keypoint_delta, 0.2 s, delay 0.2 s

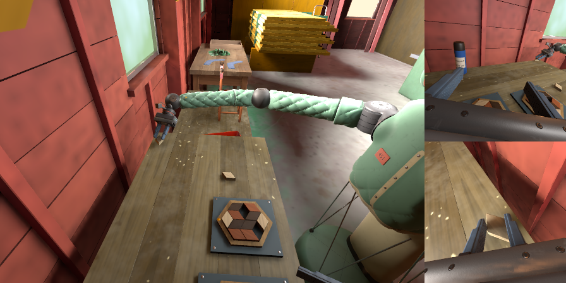R -258 606 865, -28 59 -76, -94 1 35, 34. L 155 418 112, -87 11 49, 50 12 86, 110. Base. Camera 657, 2 59 81, 100 -3 0

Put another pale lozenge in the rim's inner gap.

R564474434490500503499500502 L501500500499499500499499500 B500500500
